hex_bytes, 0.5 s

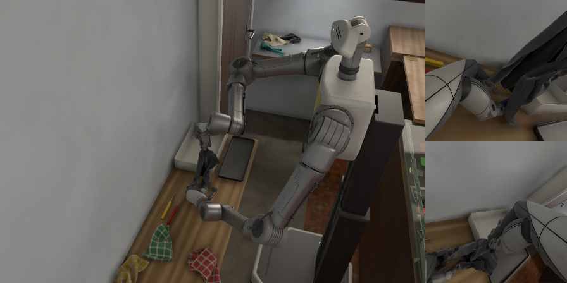R -26 1109 1234, 0 100 0, -40 0 92, 0, tips 17 41 135, 25 53 135, 6 52 136, -11 51 132. L -46 1337 1212, 26 42 87, 96 0 -28, 13, tips 15 -30 134, 16 -72 136, 7 -47 80, -11 -44 71. Base. Camera 1371, 1 66 75, 100 -1 0

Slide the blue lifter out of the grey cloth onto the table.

800800800800800800FFA8008007F380080080080080080080080080085A8658B2800800800DF6800800800802811800800800800800800800800800800
